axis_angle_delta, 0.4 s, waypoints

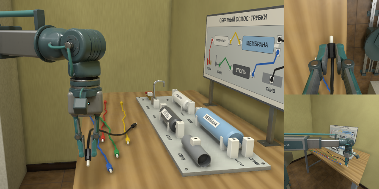R 78 -671 949, -3 -3 -100, -66 75 0, 13. Base. Camera -339 -1092 1209, 81 54 -22, 55 -83 1

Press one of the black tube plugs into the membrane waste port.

position: -3.0 -8.2 2.6; rotation: 0.58 -0.74 -0.34 16.7; gripper: 0.0
base: 0.0 0.0 0.0
